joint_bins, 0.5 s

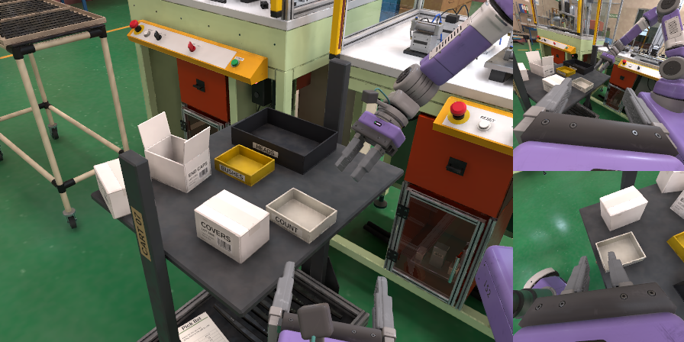R joints 64 14 23 122 48 40 48, 399 -322 968, 55 52 -66, 71 -70 4, 36. L joints 16 32 -4 102 59 89 41, 435 106 1088, -5 -100 -7, -100 5 -1, 94. Torso joints 205. Camera 465 452 1475, 14 -82 -56, -99 -17 -1

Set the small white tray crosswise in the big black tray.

61 167 98 101 48 100 200 97 128 128 128 128 128 128 128 255 128
